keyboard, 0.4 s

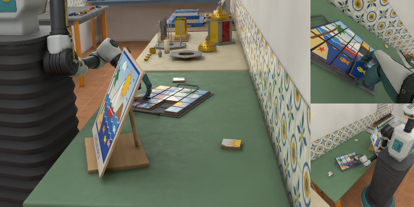R -82 503 1686, 11 99 -7, 86 -13 -49, 51, tips 16 13 125, 24 80 125, 7 79 125, -10 43 56, -22 42 51. Base. Camera 1341, -1 31 95, 100 4 0

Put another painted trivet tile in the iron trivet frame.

> f8 x15 thumb -1 -3 0 index 0 2 1 middle 0 2 1
